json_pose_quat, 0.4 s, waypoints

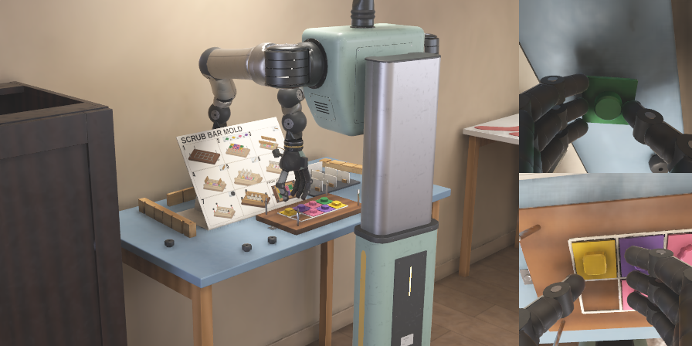R 300 56 918, 1 1 -100, 16 -99 -1, 35, tips 0 -27 144, 23 25 146, 0 26 147, -23 26 147. L 645 116 892, 0 0 -100, 98 -20 0, 28, tips 0 24 145, 23 -23 146, 0 -22 147, -23 -22 147. Base. Camera -1496 1323 1638, 81 -52 -28, -54 -84 -1
{"right": {"position": [0.300, 0.056, 0.918], "rotation": [0.006, -0.997, -0.079, -0.006], "gripper": 0.035, "thumb": [0.000, -0.027, 0.144], "index": [0.023, 0.025, 0.146], "middle": [0.000, 0.026, 0.147], "ring": [-0.023, 0.026, 0.147]}, "left": {"position": [0.645, 0.116, 0.892], "rotation": [0.001, 0.775, 0.633, -0.001], "gripper": 0.028, "thumb": [0.000, 0.024, 0.145], "index": [0.023, -0.023, 0.146], "middle": [0.000, -0.022, 0.147], "ring": [-0.023, -0.022, 0.147]}, "base": [0.000, 0.000, 0.000]}

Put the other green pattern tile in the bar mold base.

{"right": {"position": [0.318, -0.035, 0.968], "rotation": [0.009, -0.997, -0.077, -0.001], "thumb": [0.000, -0.028, 0.145], "index": [0.023, 0.026, 0.146], "middle": [0.000, 0.025, 0.147], "ring": [-0.023, 0.027, 0.146]}, "left": {"position": [0.626, 0.226, 0.919], "rotation": [0.001, 0.771, 0.636, -0.001], "gripper": 0.014, "thumb": [0.000, -0.008, 0.129], "index": [0.023, -0.007, 0.141], "middle": [0.000, -0.005, 0.141], "ring": [-0.023, -0.005, 0.141]}, "base": [0.000, 0.000, -0.001]}
